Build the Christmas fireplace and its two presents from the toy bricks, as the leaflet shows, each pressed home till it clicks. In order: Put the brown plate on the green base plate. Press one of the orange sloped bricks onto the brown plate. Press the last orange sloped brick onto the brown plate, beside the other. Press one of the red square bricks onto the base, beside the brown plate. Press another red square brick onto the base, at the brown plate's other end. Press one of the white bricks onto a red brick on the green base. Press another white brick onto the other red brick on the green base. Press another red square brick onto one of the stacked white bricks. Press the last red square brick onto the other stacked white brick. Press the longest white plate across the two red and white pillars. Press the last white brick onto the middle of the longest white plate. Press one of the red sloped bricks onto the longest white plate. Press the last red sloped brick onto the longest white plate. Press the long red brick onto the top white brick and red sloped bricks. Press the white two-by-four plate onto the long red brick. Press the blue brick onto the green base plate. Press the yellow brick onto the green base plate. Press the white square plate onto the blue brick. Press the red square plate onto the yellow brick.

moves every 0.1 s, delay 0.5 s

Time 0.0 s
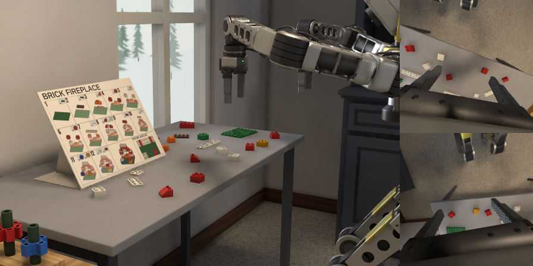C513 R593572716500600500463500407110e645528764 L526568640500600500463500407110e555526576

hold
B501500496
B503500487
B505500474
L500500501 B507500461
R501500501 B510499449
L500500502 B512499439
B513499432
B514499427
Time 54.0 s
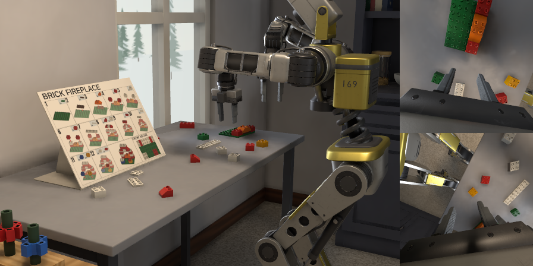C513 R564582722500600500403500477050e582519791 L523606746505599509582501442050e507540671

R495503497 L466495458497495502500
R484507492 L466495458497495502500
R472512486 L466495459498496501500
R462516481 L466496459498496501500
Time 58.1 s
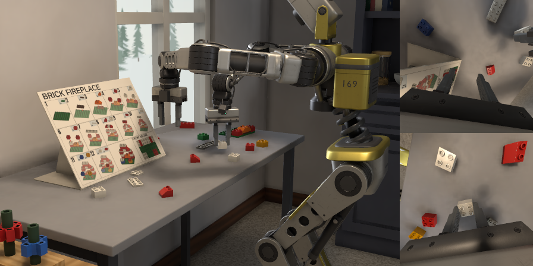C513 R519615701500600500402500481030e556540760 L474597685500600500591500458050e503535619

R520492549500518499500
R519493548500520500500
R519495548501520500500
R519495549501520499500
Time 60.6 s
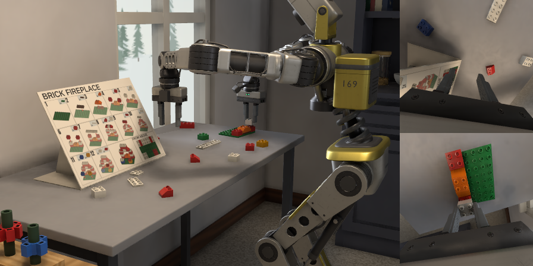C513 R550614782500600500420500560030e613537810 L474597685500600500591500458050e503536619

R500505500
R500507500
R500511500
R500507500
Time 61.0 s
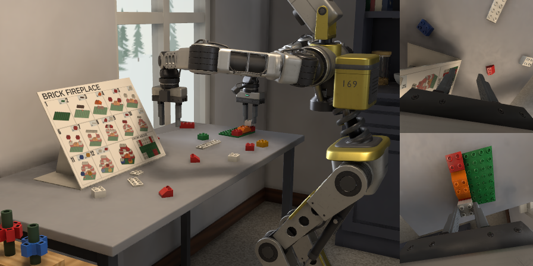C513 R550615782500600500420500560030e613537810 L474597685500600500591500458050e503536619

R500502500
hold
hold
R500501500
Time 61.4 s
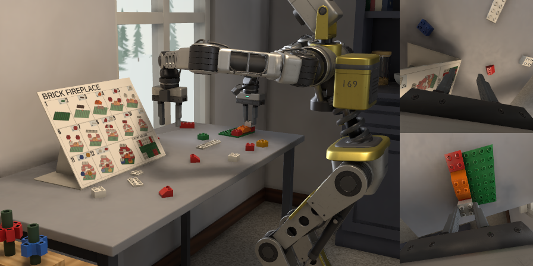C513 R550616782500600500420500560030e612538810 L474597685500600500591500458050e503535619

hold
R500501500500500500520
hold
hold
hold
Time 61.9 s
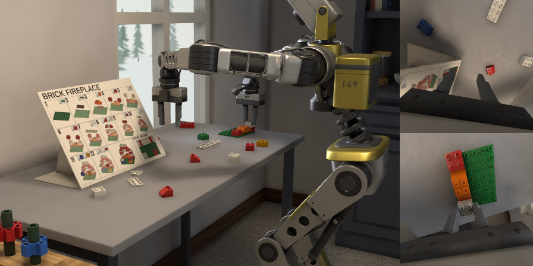C513 R550616782500600500420500560030e612538810 L474597685500600500591500458050e503536619

R500498500 L502500500
R501487500500499500500e503492500 L512501498500503500500e502496495
R504476500500497500500e508488500 L524502495501509500500
R519473500500491500500e523491502 L536504492501517499500
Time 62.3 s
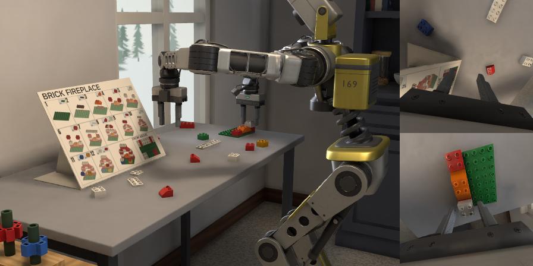C513 R550616782500600500420500560050e612538810 L474597685500600500591500458050e503536619

R536478500500483500500e539498503 L544504491502525499500
R548491501500475500500e550505502 L545504491502533498500
R551503501500471500500e554512499 L541504492502538498500
R547509501500476499500e550514496 L537505493501540497500
R540509500500484499500 L535505493501541496500
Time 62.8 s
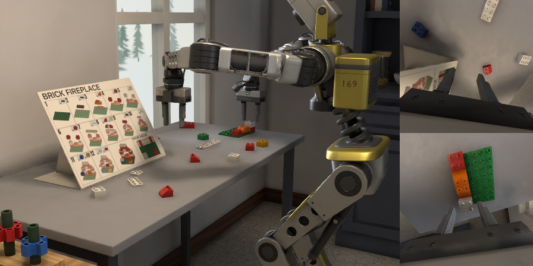C513 R552610782500600500418500558050e617535811 L481598684500600501587500450050e505535614

R529507500500491499500 L534506492501541496500
R519506500500495500500 L535508492500540497500
R510503500 L539512491499538497500
L540516491499535497500e498504504
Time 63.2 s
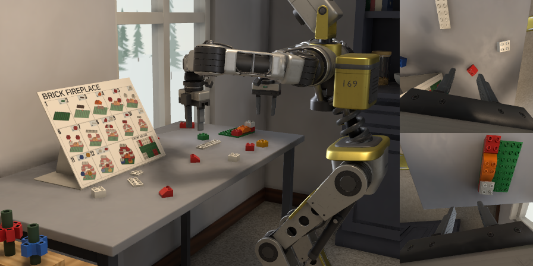C513 R571607782499600500403499525050e639539811 L499600680503600503552501415050e507536607

R500500500 L534522492500527497500
L524524494500518498500
L513522497500510499500
L505517499
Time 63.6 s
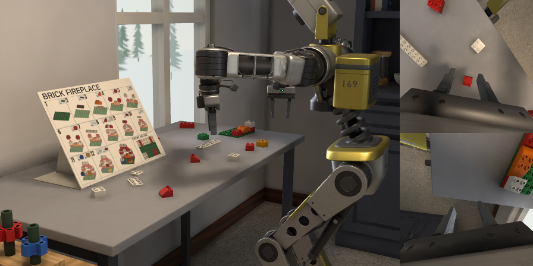C513 R583610782499600500401499513050e650543808 L514603677508600499495500400050e508539606

L501509500500501500500
L500503500
hold
hold
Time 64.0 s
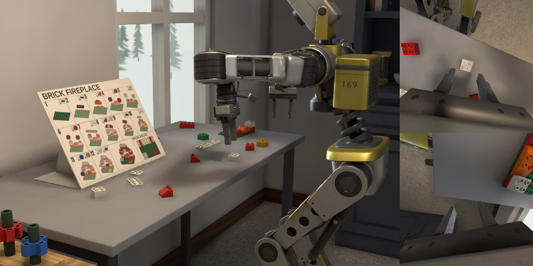C513 R583610782499600500401499513050e649543808 L527612674511599495461500408050e507542608

L500507499
L500513499
L500515500
L500513500
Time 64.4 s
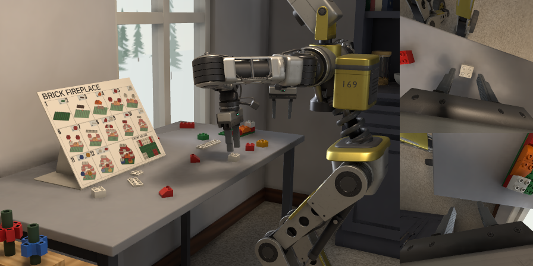C513 R583610783499600500401499513050e649543808 L528615674511599495459500409050e506543609

L500509500
L500506500
hold
hold
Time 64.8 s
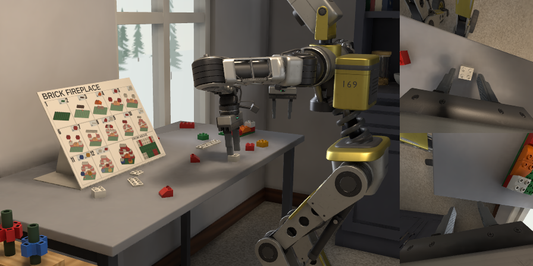C513 R583610782499600500401499513050e649543808 L528620674511599495459500409050e506545609

hold
L500500500500500500460
L500500500500500500460
L500500500500500500460
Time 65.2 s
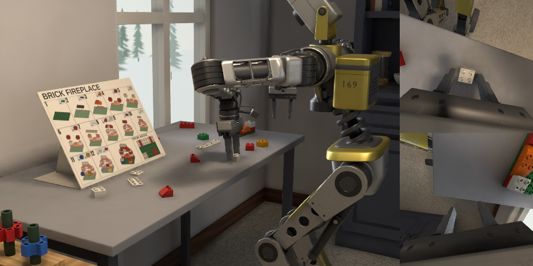C513 R583610783499600500401499513050e649543808 L528623674511599495459500409050e506547610

L500500500500500500490
L500493501500499500490
L500481503500498500490
L501472513500496500500e496484510
L503470530500492500500
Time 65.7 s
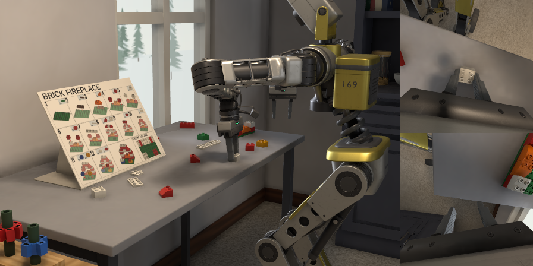C513 R583610782499600500401499513050e649543808 L528623674511599495459500409030e506547610

L504474544499488500500
L506480551500484499500
L506485554501478500500
L505489555500473500500e496494550
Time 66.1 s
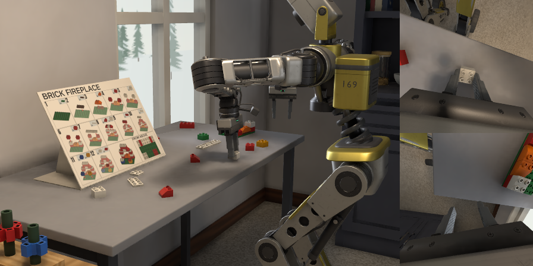C513 R583610782499600500401499513050e649542808 L528617675511599496461500408030e505543611

L505491556500469500500e500493550
L505492557501466500500e504494549
L505494556501465500500
L505495556501465500500
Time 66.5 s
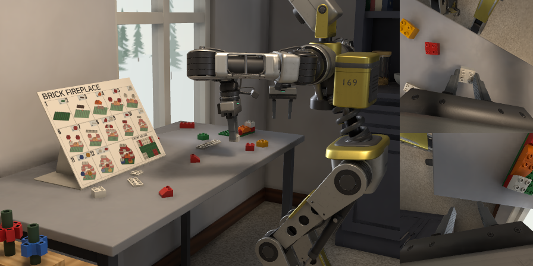C513 R583610783500600500401500513050e649542808 L530607694512599497480500402030e500539631

L505497557501467500500
L505499557501471501500
L504503556500476501500
L504507555500481500500
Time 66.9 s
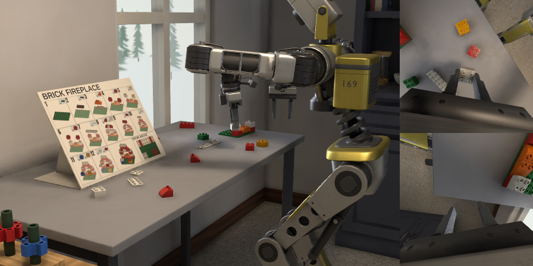C513 R583610783499600500401499513050e649543808 L532603718512599502526499403030e501537652

L503513547501486500500
L502521536501491501500
R500500500 L500524522501494501500
L500522510
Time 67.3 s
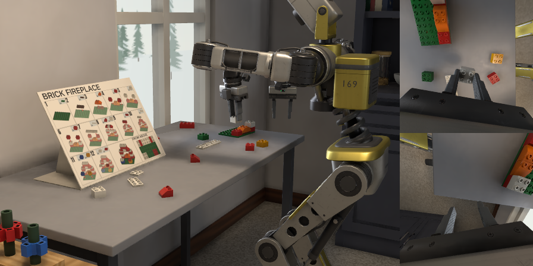C513 R583610783499600500401499513050e649543808 L534602742509599508566500425030e508538673

L499515501
L499507499
hold
hold
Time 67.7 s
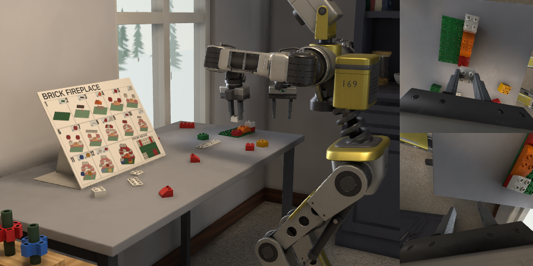C513 R583610782499600500401499513050e649543808 L535609760508599509579499438030e516543686

hold
L501500502
L502501504
L502502503
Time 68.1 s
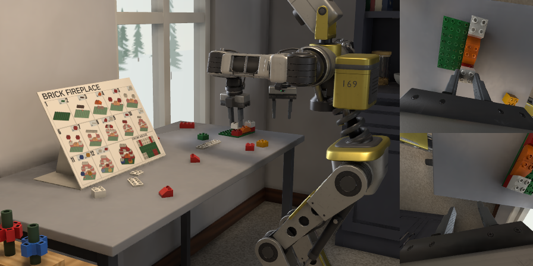C513 R583610783499600500401499513050e649543808 L535614762507599510580500440030e517545687

L501503501
L501503500
L500503500
L500503500
L500504500
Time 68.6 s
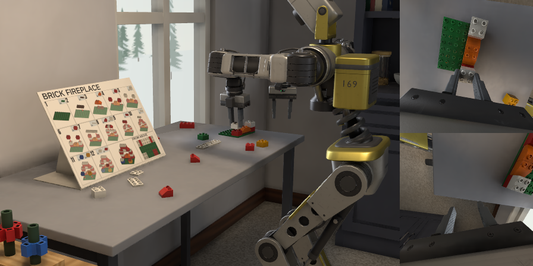C513 R583610783499600500401499513050e649543808 L535614763507599510580500440030e518546688

L500509500
L500512500
L500510500
L500507500
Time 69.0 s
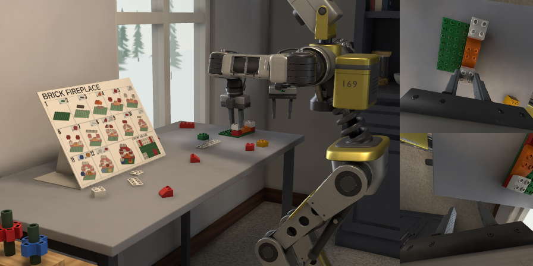C513 R583610783499600500401499513050e649543808 L535615763507599510580500440030e518546688

L500506499
hold
hold
L500501500
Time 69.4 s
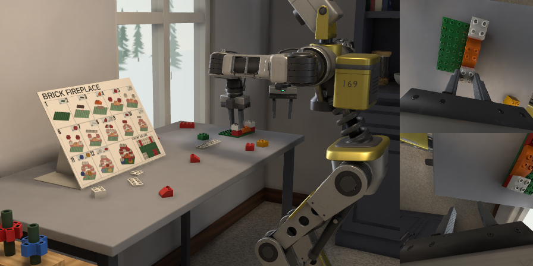C513 R583610782499600500401499513050e649543808 L535615763507599510580500440030e518547688

L500497500
hold
hold
L500502500
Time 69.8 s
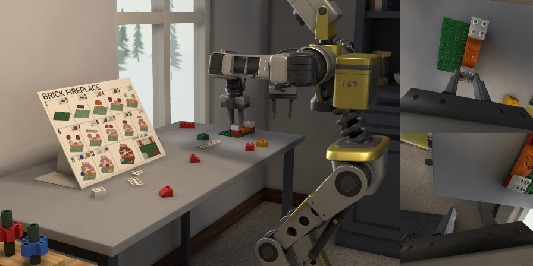C513 R583610782499600500401499513050e649543808 L535615763507599510580500440030e518547688

L500503500
L501504500
L500504500
L500508500
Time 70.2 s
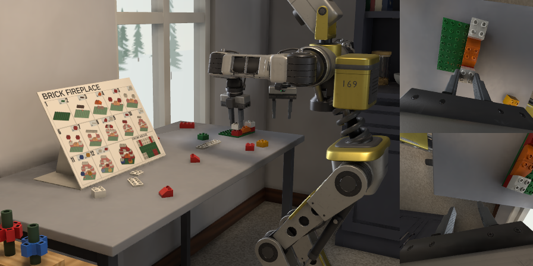C513 R583610783499600500401499513050e649543808 L535614763507599510580500439030e518546688

L500511500
L500507500
L500502500
hold
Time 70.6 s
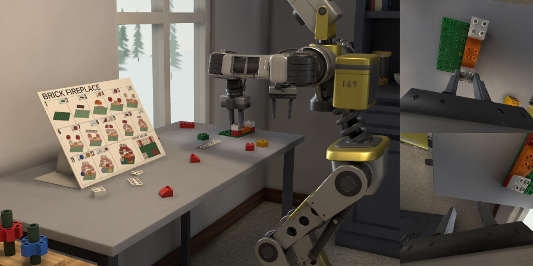C513 R583610783499600500401499513050e649543808 L535615763507599510580500440030e518547688

hold
hold
L500501500500500500520
hold
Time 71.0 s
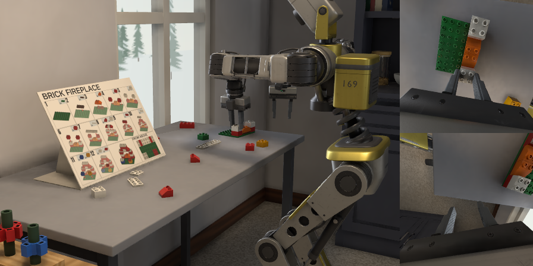C513 R583610783499600500401499513050e649543808 L535616763507599510580500440030e518547688

hold
hold
L499494500
L498482499500499500500
L489474497501496499500
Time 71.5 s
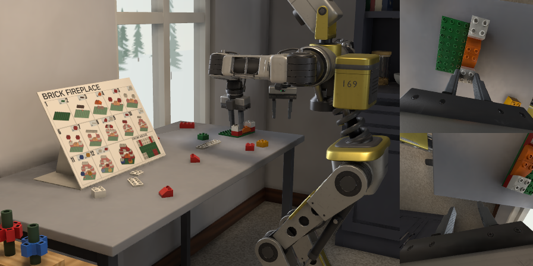C513 R583610783499600500401499513050e649543808 L535616763507599510580500439049e518547688

L473473495502493498500
L459479492504490497500
L452485491505487497500
L449491490506483497500
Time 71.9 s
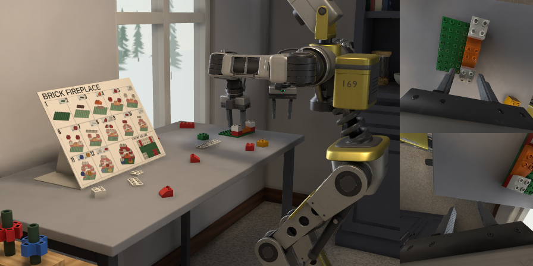C513 R583610783499600500401499513050e649543808 L535613762507599510580500440050e517545687

L447494491507480497500
L447497491509476497500e486499471
Re499499500 L447498492512472497500e486500470
L446497492513468498500e487504470
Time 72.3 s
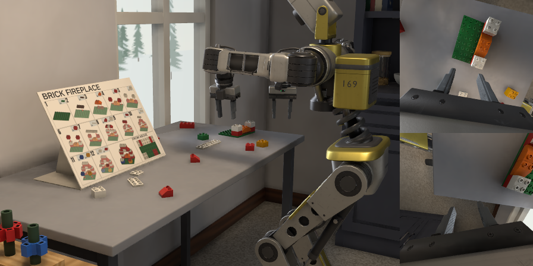C513 R583610783499600500401499513050e649543808 L520604759509598516588500452050e511542679

R499500500500500500500 L445498492514466500500e490502470
L445501491514466502500
L444500491514466504500
L443500490513467505500
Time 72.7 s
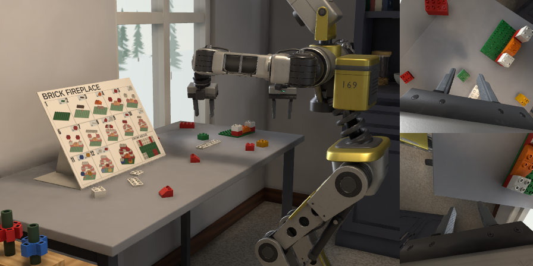C513 R583610783500600500401500513050e650543808 L498602755505595532599500485050e505542667

L443502489512469506500
L443504488510472506500
L444505487508475506500
L446507487506479506500
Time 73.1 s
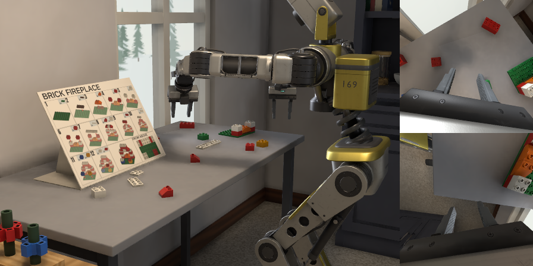C513 R583610783500600500401500513050e649543808 L474602751482586548594500534050e502543656

L448509488504484505500
L453514489503488504500
L463518492502491503500
L476519495501494503500
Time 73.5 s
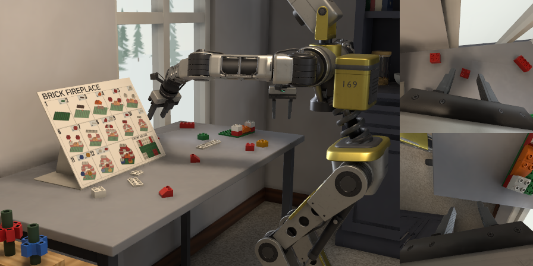C513 R583610783500600500401500513050e649543808 L450603745455576547572500570050e501545655

L488518498501496502500
L495513499
hold
hold
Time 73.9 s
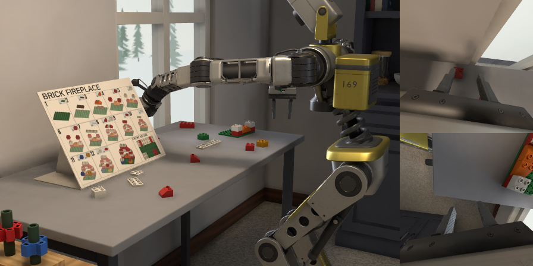C513 R583610783500600500401500513050e649543808 L430608740442571540557500582050e504552662

hold
hold
hold
L501509500
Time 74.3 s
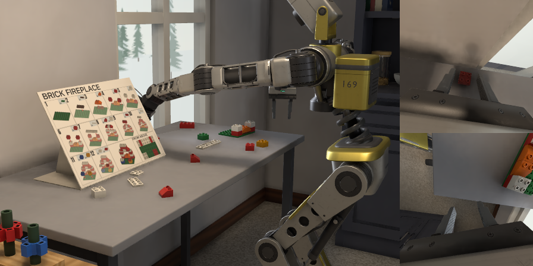C513 R583610783500600500401500513050e649543808 L427614740440569539554500584050e505557665

L501517500
L500520500
L500515500
L501511500
L500506500
L499503500
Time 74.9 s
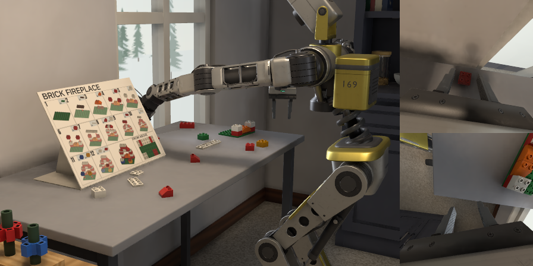C513 R583610783500600500401500513050e649543808 L427616740440569539554500584050e506559667

hold
hold
hold
L500500500500500500460
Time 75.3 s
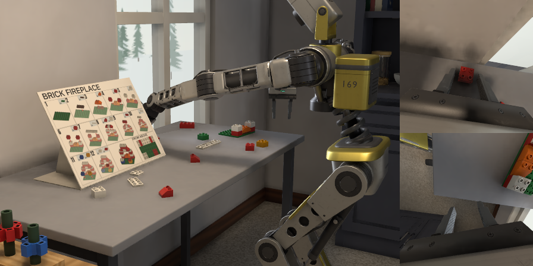C513 R583610783500600500401500513050e649543808 L427622740440569539554500584050e508562669

L500500500500500500460
L500500500500500500464
hold
L502493500500501500500
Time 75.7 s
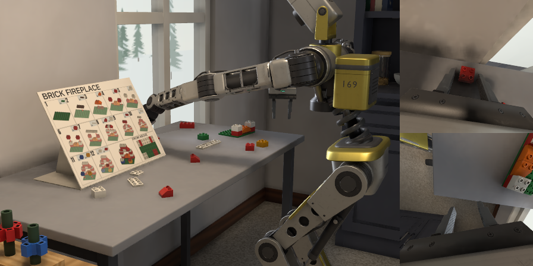C513 R583610783500600500401500513050e649543808 L427622740440569539554500584050e508562669

L504481501500502500500
L513472503500504500500
L530471507500508500500
L544474510500512500500
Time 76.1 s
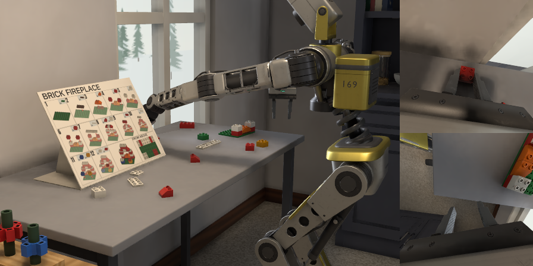C513 R583610783500600500401500513050e649543808 L427622740440569539554500584030e508562669

L552480512500515500500e491477474
L556485513500520499500e494480477
L558488514500525499500
L560490514500530499500
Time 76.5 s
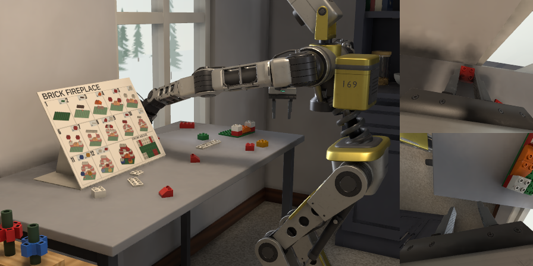C513 R583610783500600500401500513050e649543808 L431614741441569542558500581030e503554660

L562491515500534500500
L561492514500537500500
L561493513500538500500
L561494512500538500500
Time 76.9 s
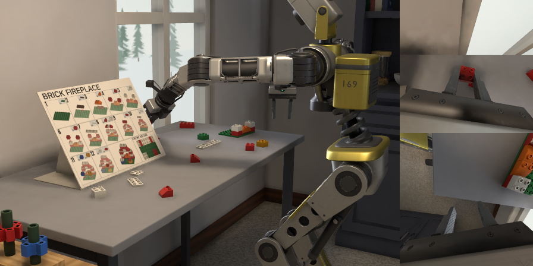C513 R583610783500600500401500513050e649543808 L453606746453569555576500565030e500546650

L562495512500537499500
L563496511501534499500
L562498510501530500500
L560500510500526500500
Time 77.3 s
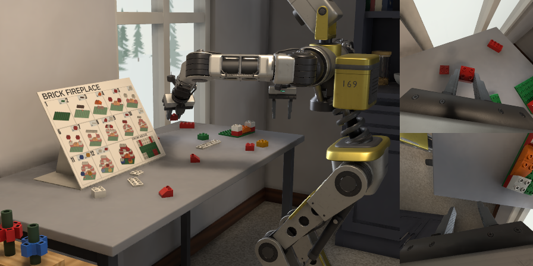C513 R583610783500600500401500513050e649543808 L478602752485570570598500521030e500544645

L558503510500521500500
L554506509500516500500
L545513507500511500500
L533517505500507500500
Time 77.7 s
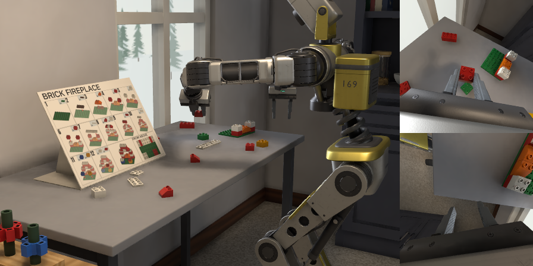C513 R583610783500600500401500513050e649543808 L505600757522570569595500470030e501552649

L518518503500504500500
L507514501500503500500
L501508500
hold
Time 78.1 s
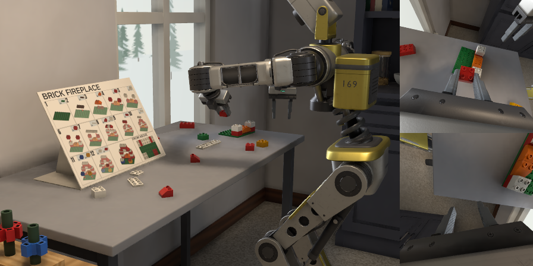C513 R583610783500600500401500513050e649543808 L529602761540570559583500444030e503555658

hold
hold
L500501500
L500503500
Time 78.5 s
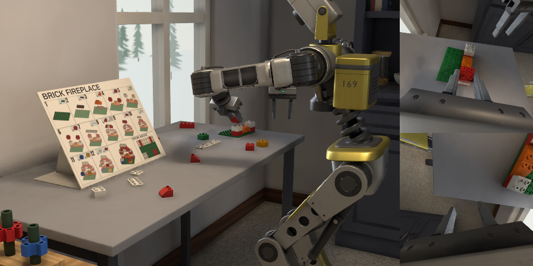C513 R583610783500600500401500513050e649543808 L535609763544570557579500439030e504559660

L500504500
L500503500500499500500
L500503500
L500504500
L500508500
